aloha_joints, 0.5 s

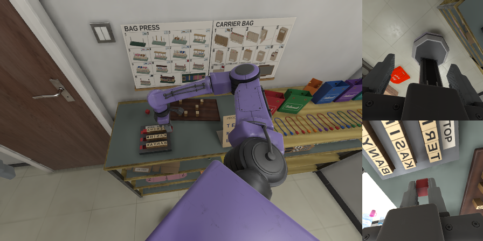R joints 102 63 61 108 -61 -98 28, 447 -322 98, -13 -13 -98, 71 -70 0, 21. L joints 152 41 54 106 98 109 -165, 427 176 406, 0 0 -100, 0 -100 0, 94. Torso joints 780. Head -46 51. Camera 103 -55 690, 44 -45 -78, -72 -69 0
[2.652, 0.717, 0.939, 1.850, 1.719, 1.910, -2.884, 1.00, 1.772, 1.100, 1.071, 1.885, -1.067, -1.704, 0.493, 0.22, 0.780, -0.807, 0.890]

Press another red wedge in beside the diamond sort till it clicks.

[2.648, 0.720, 0.939, 1.857, 1.718, 1.902, -2.877, 1.00, 1.679, 0.670, 1.155, 1.573, -0.977, -1.672, 0.494, 0.00, 0.783, -0.806, 0.890]
